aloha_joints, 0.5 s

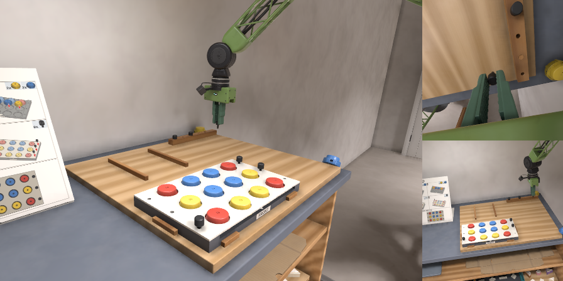R joints 16 62 75 0 42 -65, 999 -275 74, 0 0 -100, 75 -67 0, 15. Torso joints 783. Base. Camera 1043 731 301, -2 -96 -28, -100 1 5
[0.286, 1.087, 1.312, 0.002, 0.740, -1.128, 0.14, 0.783, 0.000, 0.000, 0.000]

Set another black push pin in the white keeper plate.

[0.178, 1.014, 1.521, 0.005, 0.608, -1.023, 0.06, 0.783, 0.000, 0.000, -0.001]
